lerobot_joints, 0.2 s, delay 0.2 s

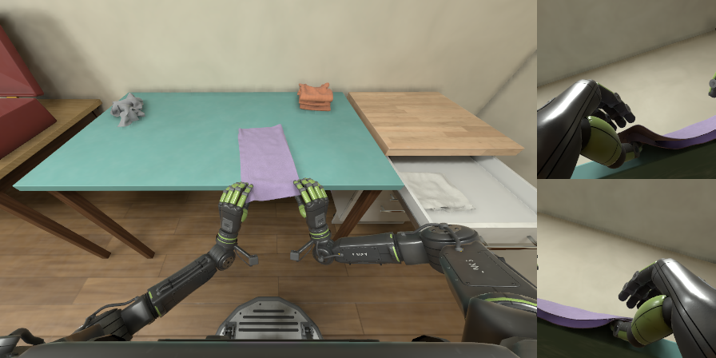R joints 51 36 -111 91 -99 -96 142, 462 -90 815, 89 43 17, -16 -8 98, 24, tips 16 24 124, 21 65 126, 4 62 125, -13 66 122, -28 67 109. L joints 9 26 -51 92 42 63 -26, 449 61 812, 90 -40 17, 15 -7 -99, 25, tips 15 -24 124, 21 -63 126, 4 -65 126, -12 -64 122, -28 -65 109. Torso joints 286. Base. Head 0 48. Camera 99 0 1254, 67 0 -74, 0 -100 0
{"right_j1.pos": 51.2, "right_j2.pos": 36.0, "right_j3.pos": -111.5, "right_j4.pos": 91.0, "right_j5.pos": -99.2, "right_j6.pos": -96.4, "right_j7.pos": 142.4, "right_grip.pos": 25, "right_thumb_x.pos": 15.6, "right_thumb_y.pos": 24.2, "right_thumb_z.pos": 124.3, "right_index_x.pos": 20.7, "right_index_y.pos": 65.1, "right_index_z.pos": 125.5, "right_middle_x.pos": 3.8, "right_middle_y.pos": 61.8, "right_middle_z.pos": 125.1, "right_ring_x.pos": -12.5, "right_ring_y.pos": 65.7, "right_ring_z.pos": 121.6, "right_little_x.pos": -27.7, "right_little_y.pos": 66.8, "right_little_z.pos": 109.2, "left_j1.pos": 8.8, "left_j2.pos": 26.3, "left_j3.pos": -51.2, "left_j4.pos": 92.0, "left_j5.pos": 41.5, "left_j6.pos": 62.5, "left_j7.pos": -25.7, "left_grip.pos": 26, "left_thumb_x.pos": 15.2, "left_thumb_y.pos": -24.2, "left_thumb_z.pos": 124.4, "left_index_x.pos": 20.9, "left_index_y.pos": -63.5, "left_index_z.pos": 125.6, "left_middle_x.pos": 4.1, "left_middle_y.pos": -64.9, "left_middle_z.pos": 125.5, "left_ring_x.pos": -12.2, "left_ring_y.pos": -64.1, "left_ring_z.pos": 122.0, "left_little_x.pos": -27.9, "left_little_y.pos": -64.5, "left_little_z.pos": 109.1, "t1.pos": 286.4, "forward.pos": 0.0, "left.pos": 0.0, "turn_left.pos": 0.0, "pan.pos": 0.1, "tilt.pos": 47.9}

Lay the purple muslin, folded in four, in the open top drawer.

{"right_j1.pos": 51.0, "right_j2.pos": 35.7, "right_j3.pos": -111.4, "right_j4.pos": 90.1, "right_j5.pos": -99.2, "right_j6.pos": -96.6, "right_j7.pos": 142.9, "right_grip.pos": 10, "right_thumb_x.pos": 14.9, "right_thumb_y.pos": 31.7, "right_thumb_z.pos": 124.4, "right_index_x.pos": 20.7, "right_index_y.pos": 55.4, "right_index_z.pos": 125.6, "right_middle_x.pos": 3.8, "right_middle_y.pos": 53.4, "right_middle_z.pos": 125.5, "right_ring_x.pos": -12.5, "right_ring_y.pos": 57.6, "right_ring_z.pos": 121.6, "right_little_x.pos": -27.8, "right_little_y.pos": 58.7, "right_little_z.pos": 109.2, "left_j1.pos": 8.8, "left_j2.pos": 26.2, "left_j3.pos": -51.3, "left_j4.pos": 91.3, "left_j5.pos": 41.3, "left_j6.pos": 63.1, "left_j7.pos": -25.3, "left_grip.pos": 10, "left_thumb_x.pos": 15.3, "left_thumb_y.pos": -32.1, "left_thumb_z.pos": 124.4, "left_index_x.pos": 20.9, "left_index_y.pos": -54.0, "left_index_z.pos": 125.7, "left_middle_x.pos": 4.1, "left_middle_y.pos": -55.7, "left_middle_z.pos": 125.6, "left_ring_x.pos": -12.2, "left_ring_y.pos": -54.5, "left_ring_z.pos": 122.0, "left_little_x.pos": -27.4, "left_little_y.pos": -56.5, "left_little_z.pos": 109.1, "t1.pos": 286.4, "forward.pos": 0.0, "left.pos": 0.0, "turn_left.pos": 0.0, "pan.pos": 0.1, "tilt.pos": 47.9}
